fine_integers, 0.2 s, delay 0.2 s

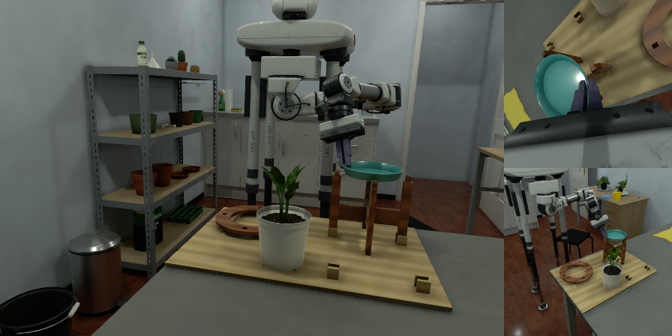R 606 242 207, 45 18 -87, -25 -92 -32, 5. Camera 1553 271 390, -93 -28 -22, -29 96 2
60618,24205,20656,-27708,4592,-6234,514

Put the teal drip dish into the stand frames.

61014,24338,15604,-27581,4603,-6267,34
